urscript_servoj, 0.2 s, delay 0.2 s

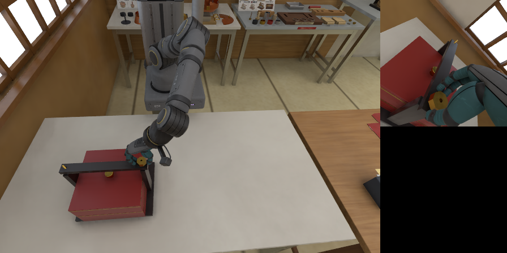R joints -37 47 -53 79 -1 71 95, 529 -80 217, 0 0 -100, -18 -98 0, 34, tips 13 16 105, 20 63 106, 5 62 106. Torso joints 593. Base. Camera 840 23 754, -63 9 -77, 10 99 4
servoj([-0.6455, 0.8268, -0.9276, 1.3842, -0.0092, 1.2327, 1.6498])
rq_move(147)
set_thumb([0.013, 0.016, 0.105])
set_index([0.020, 0.063, 0.106])
set_middle([0.005, 0.062, 0.106])
set_torso([0.593])
set_base([0.000, 0.000, 0.0000])

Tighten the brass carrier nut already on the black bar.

servoj([-0.6082, 0.3811, -0.7693, 1.8924, -0.2404, 0.4511, 0.8343])
rq_move(137)
set_thumb([0.013, 0.014, 0.105])
set_index([0.020, 0.064, 0.105])
set_middle([0.005, 0.064, 0.106])
set_base([0.000, 0.000, -0.0001])
